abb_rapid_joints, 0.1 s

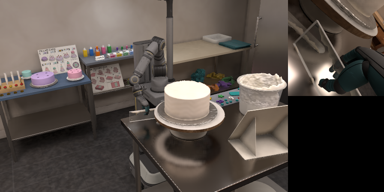R joints 24 23 -34 113 62 49 -104, 372 -273 59, -6 0 -100, 99 12 -6, 20, tips 22 18 105, 18 53 107, 4 48 105. Torso joints 564. Base. Camera 1791 -907 895, -83 37 -42, 42 90 -4
MoveAbsJ [23.7,23.3,-33.7,112.9,62.1,48.6,-104.3], vmax, fine, tool0;
g_MoveTo 19.6;
Set_thumb [21.7,18.2,104.8];
Set_index [18.1,53.0,106.6];
Set_middle [4.1,47.8,105.0];
Set_torso [564.0];
Set_base [0.0,0.0,0.0];

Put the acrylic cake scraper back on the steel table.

MoveAbsJ [19.3,21.2,-35.6,115.6,60.0,41.8,-93.7], vmax, fine, tool0;
g_MoveTo 19.5;
Set_thumb [21.6,18.4,104.8];
Set_index [18.1,53.5,107.1];
Set_middle [4.1,48.2,104.8];
Set_base [0.0,0.1,0.0];
